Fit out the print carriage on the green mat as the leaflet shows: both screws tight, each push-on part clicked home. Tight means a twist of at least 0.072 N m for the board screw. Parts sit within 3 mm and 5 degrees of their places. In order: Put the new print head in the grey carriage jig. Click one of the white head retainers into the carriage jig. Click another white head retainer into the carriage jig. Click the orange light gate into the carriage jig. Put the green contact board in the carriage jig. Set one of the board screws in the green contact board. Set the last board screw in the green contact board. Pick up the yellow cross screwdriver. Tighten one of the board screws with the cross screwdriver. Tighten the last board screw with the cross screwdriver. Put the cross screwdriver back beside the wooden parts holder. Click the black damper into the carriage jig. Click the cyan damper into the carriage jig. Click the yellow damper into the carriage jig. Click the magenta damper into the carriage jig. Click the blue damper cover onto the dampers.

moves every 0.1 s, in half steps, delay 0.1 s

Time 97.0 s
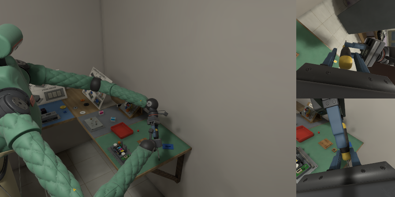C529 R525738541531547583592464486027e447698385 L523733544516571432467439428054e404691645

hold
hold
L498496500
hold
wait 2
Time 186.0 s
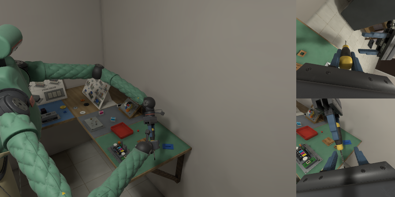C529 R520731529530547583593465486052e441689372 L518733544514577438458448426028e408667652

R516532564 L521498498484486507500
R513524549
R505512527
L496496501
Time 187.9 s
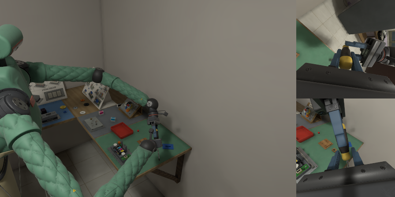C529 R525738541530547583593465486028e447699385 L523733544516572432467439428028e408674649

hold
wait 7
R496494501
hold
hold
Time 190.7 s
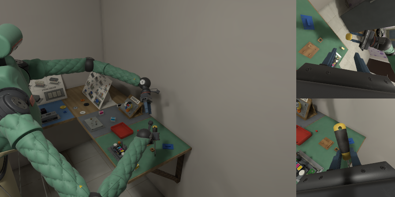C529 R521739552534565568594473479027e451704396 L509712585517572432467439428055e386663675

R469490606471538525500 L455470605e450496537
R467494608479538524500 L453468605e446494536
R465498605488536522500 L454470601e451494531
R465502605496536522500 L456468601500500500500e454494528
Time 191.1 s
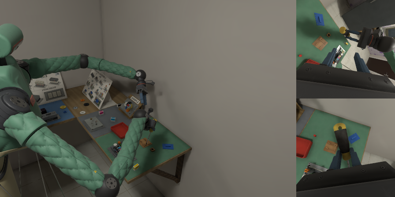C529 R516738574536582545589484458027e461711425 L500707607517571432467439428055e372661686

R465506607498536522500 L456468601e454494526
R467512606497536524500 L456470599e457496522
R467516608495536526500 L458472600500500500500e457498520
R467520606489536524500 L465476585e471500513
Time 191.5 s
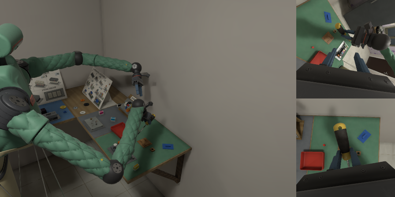C529 R509741597531589534577497437027e463716453 L491701628517571432467439428055e359658693

R467526597483536523500 L474480560e482500507
R472536582482532521500 L486486530500500500500
R478552559485526515500 L493494507
R485562534492516511500
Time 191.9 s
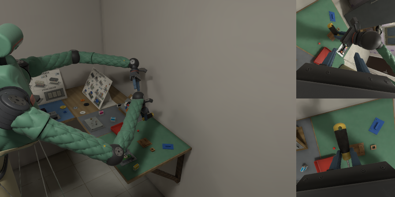C529 R503748616523596517560500420027e460717482 L487698640517570431467438429055e351656697

R491568515497508506500
R496566501
R496568499 L499496496
R498564498
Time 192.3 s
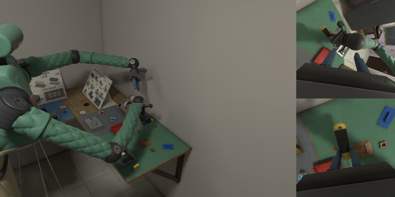C529 R502763620520597513556500417027e456720491 L486698640517571431467439428055e351656697

R498568498
R500568498
R498564498
R498560498
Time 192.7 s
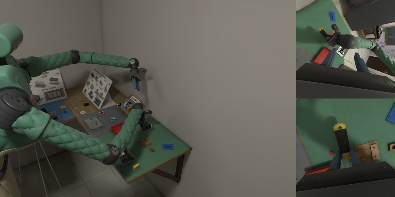C529 R502778620520597513556500417027e453724491 L486698640517571431467439428055e351656697

R498552498
R498536498
R498520498
R498508498
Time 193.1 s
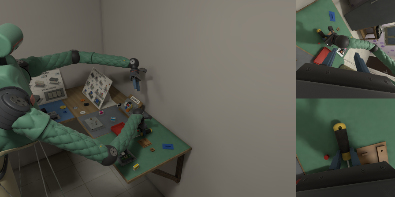C529 R502788620520597513556500417027e450727492 L487698640517571431467439428055e351656697

R498506498
hold
hold
hold
hold
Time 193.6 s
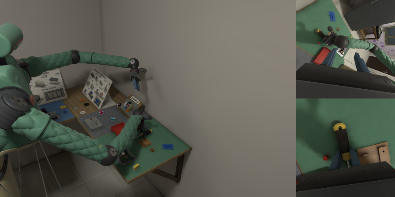C529 R502789620520597513556500417027e450728492 L486698640517571431467439428055e351656697

L499496496
L500496492
hold
hold
hold
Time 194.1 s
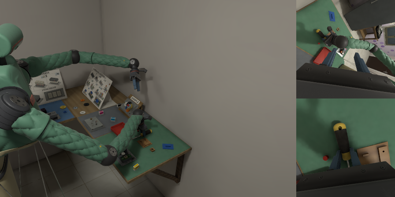C529 R502789620520597513556500417027e450728492 L487698639517571431467439428055e351656697

R498498498500500500523 L497492504513498496500
L496490511528494493500
L494484519541492488500
L495482524548490485500
L495478526552488486500
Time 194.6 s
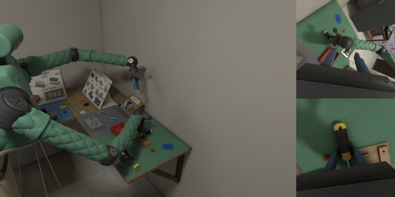C529 R502790620520597513556500417050e450728492 L486697642523580445467453418055e349651698

R501492496 L495480527554488486500
R501466496e500494518 L495480527554488484500e504452501
R501436496 L495482527554488484500
R498410498 L495480527552488484500
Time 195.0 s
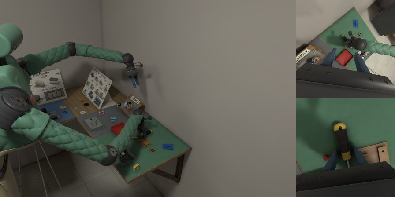C529 R502788620520597513556500417050e450727492 L485694648536591479471490405055e345640700

R499398494500500498500 L495482526550490483500
R500396478503500496500 L496482522543490486500
R506406456507500493500 L495486515533492490500
R514420427513500486500 L497490506517496495500
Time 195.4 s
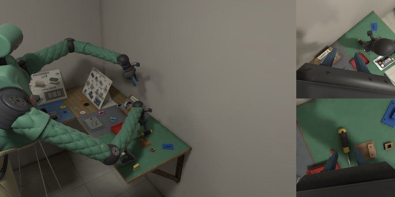C529 R502768618521597514556500417050e455723488 L485691654546588514479526406055e345634700

R516438407516500483500e508510398
R517452393518500481500
R517458393518500479500 L498496498
R516470409518500481500
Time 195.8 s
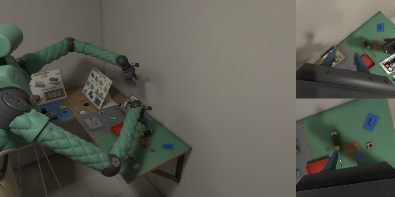C529 R505755601532592524556502417050e457724466 L485690655548585521482533407055e345633700

R512480431513498486500
R506490460
R501496486502500498500
hold
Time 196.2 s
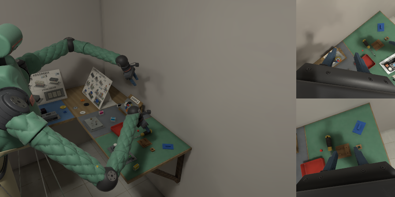C529 R508750587541585532557504418050e456724448 L484690655548585521482533407055e344633700

hold
R499496496
hold
R499496494
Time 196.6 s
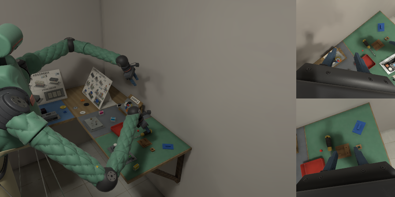C529 R508750587541585532557504418050e456725447 L485690656548585521482533407055e345633700

R502496492 L497496493
R502498492
hold
hold
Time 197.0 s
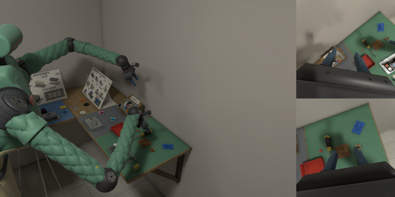C529 R508750586541585532557504418050e456725447 L484690655548585521481533407055e345633700

hold
hold
B503504504
B508511511
L498498502 B514518519
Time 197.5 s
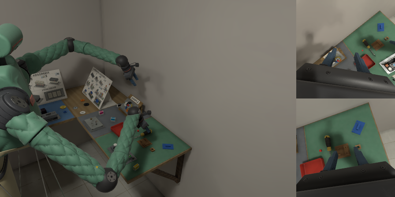C529 R508750587541585533557504418050e456725448 L484690656548585521482533407055e344633701

L498502508500500500500 B519524525
B522529531
L497500505 B524532534
B526535537
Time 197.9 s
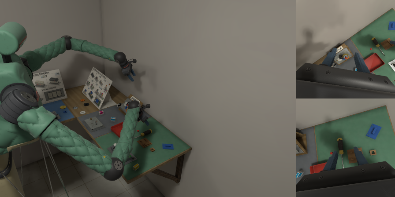C529 R505751612538585535562504422050e463725470 L477690679546585525488533406055e334633714

B526535537
B525533535
R498494493 B523530532
B518524525
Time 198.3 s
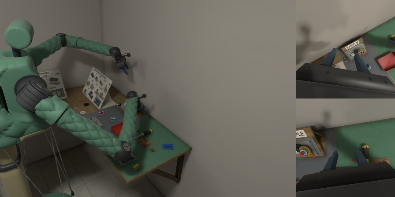C529 R496750649535585539570504429050e470725503 L461690713543585529498533406055e315633733

B514518520
B509511512
hold
hold
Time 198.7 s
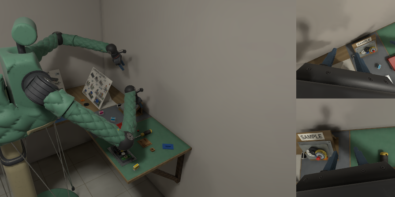C529 R490750669532585541574504433050e472724520 L451690731542585531503533406055e306633742

hold
hold
hold
R483496523498502504475 L499478502
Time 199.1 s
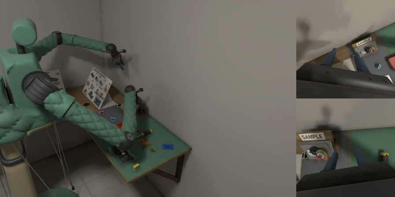C529 R491750669532585541574504433050e472725522 L451689730541585532504534406055e305633742

R465494543497504507500 L502452496
R446490565495506511500 L502426492
R439490571494506513500 L502422492
R434490577496506514500 L502426492e520474496
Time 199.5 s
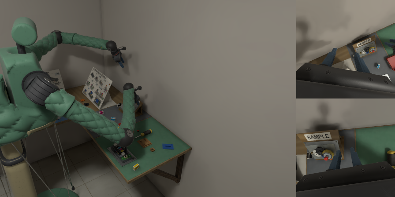C529 R484750678529588538572506431025e470725532 L451682731541585532504533406055e305630742

R433492579497508512500 L502444492e517480497
R431498583494508513500 L502468495e514490498
R434502582494508513500 L502488496
R434506582492508514500
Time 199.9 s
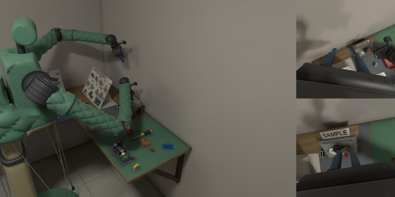C529 R471749695523591534568510427025e463726552 L452670730542585532504533406055e306625742

R434508578489508515500
R431512579484508515500 L499496493
R430516576479508517500e455448622
R435520571474508519500e451436627
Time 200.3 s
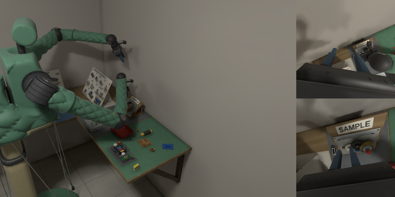C529 R457752712514596524562511422025e454723574 L452671730541585532504533406055e306625742

R441526566472508518500
R450542552475506515500
R462554535482504511500
R480560515489504506500
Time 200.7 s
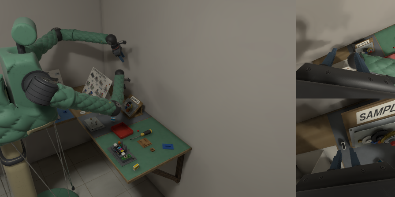C529 R444759727503600505557503418025e443713597 L452671730541585532503533406055e306624742

R491562505
R499558497
R499546497
R499526497
